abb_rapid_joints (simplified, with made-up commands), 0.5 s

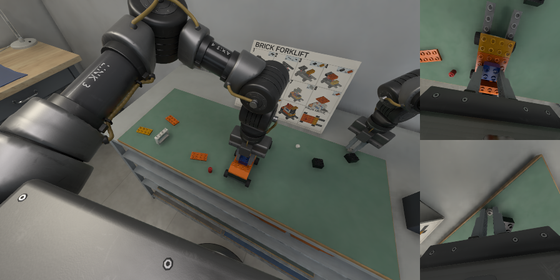R joints 93 19 -132 39 -64 33 -25, 678 -377 37, 0 0 -100, -62 -78 0, 13. L joints 104 1 -110 104 -67 9 4, 449 16 94, 0 0 -100, -14 -99 0, 30. Torso joints 774. Base. Head 19 52. Camera 122 25 583, 59 20 -78, 33 -94 0
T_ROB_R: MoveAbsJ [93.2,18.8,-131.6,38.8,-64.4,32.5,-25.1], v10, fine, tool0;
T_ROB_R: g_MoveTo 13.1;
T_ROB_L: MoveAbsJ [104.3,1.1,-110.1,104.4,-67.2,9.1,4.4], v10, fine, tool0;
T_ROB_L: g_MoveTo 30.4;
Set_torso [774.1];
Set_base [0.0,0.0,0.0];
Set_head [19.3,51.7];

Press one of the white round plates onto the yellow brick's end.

T_ROB_R: MoveAbsJ [92.7,18.4,-132.2,37.6,-64.1,33.7,-25.6], v10, fine, tool0;
T_ROB_R: g_MoveTo 0.0;
T_ROB_L: MoveAbsJ [104.3,0.9,-110.2,104.4,-67.2,9.0,4.0], v10, fine, tool0;
T_ROB_L: g_MoveTo 45.9;
